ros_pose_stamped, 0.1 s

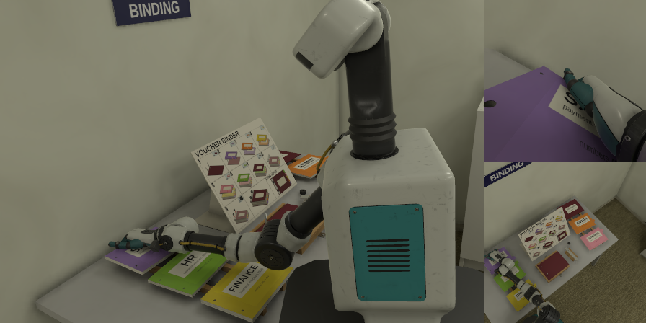R 716 -357 -12, 55 10 -83, 82 -22 52, 0, tips 54 100 78, 22 50 74, 5 50 71, -12 47 69, -29 50 73. Base. Camera 63 604 696, 24 -90 -36, -97 -23 -9
pose: {position: {x: 0.7161, y: -0.3574, z: -0.0119}, orientation: {x: 0.737, y: 0.608, z: 0.258, w: 0.143}}
gripper: {position: 0.0000}
thumb: {thumb_x: 0.0542, thumb_y: 0.1002, thumb_z: 0.0778}
index: {index_x: 0.0221, index_y: 0.0502, index_z: 0.0743}
middle: {middle_x: 0.0051, middle_y: 0.0498, middle_z: 0.0712}
ring: {ring_x: -0.0121, ring_y: 0.0474, ring_z: 0.0685}
little: {little_x: -0.0295, little_y: 0.0503, little_z: 0.0730}
base: {forward: 0.0000, left: 0.0000, turn_left: 0.000}

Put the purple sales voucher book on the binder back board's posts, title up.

pose: {position: {x: 0.7169, y: -0.3575, z: -0.0111}, orientation: {x: 0.737, y: 0.607, z: 0.261, w: 0.145}}
thumb: {thumb_x: 0.0602, thumb_y: 0.0972, thumb_z: 0.0788}
index: {index_x: 0.0222, index_y: 0.0496, index_z: 0.0710}
middle: {middle_x: 0.0051, middle_y: 0.0501, middle_z: 0.0680}
ring: {ring_x: -0.0121, ring_y: 0.0472, ring_z: 0.0664}
little: {little_x: -0.0295, little_y: 0.0494, little_z: 0.0712}
base: {forward: 0.0001, left: 0.0001, turn_left: 0.000}
